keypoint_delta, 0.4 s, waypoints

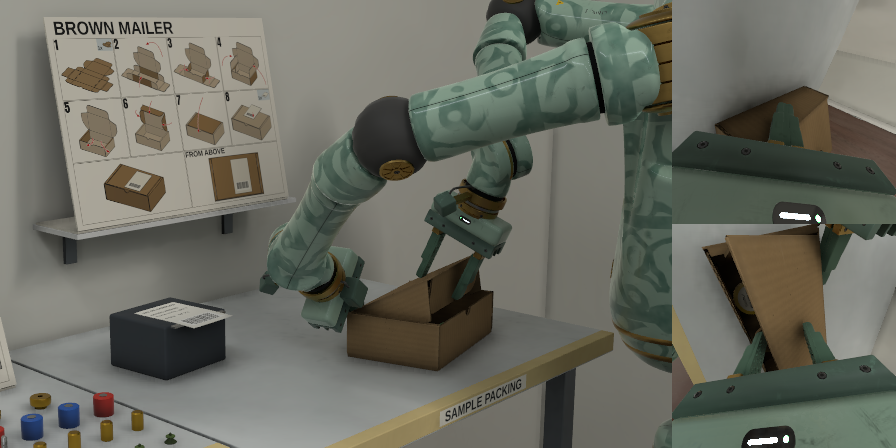R 157 378 1546, -36 91 20, -80 -41 44, 52. L 40 433 1555, 43 58 70, 30 -82 49, 0. Base. Camera 1280, 0 19 98, 100 -1 0

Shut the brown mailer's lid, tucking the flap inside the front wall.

R495507503508499496513510494 L500500500501500500501500500 B500500500
